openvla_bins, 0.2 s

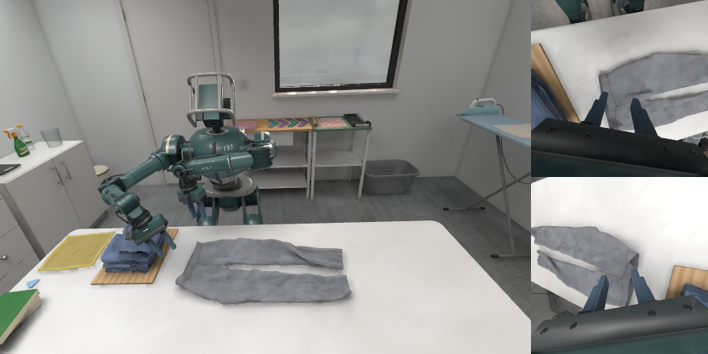R -342 251 914, 48 81 35, -85 52 -4, 40. L -274 157 1085, 20 90 39, 89 0 -46, 41. Base. Camera 803, -4 -89 -46

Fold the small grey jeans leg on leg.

128 128 128 128 128 128 93 128 128 128 128 128 128 95 128 132 128
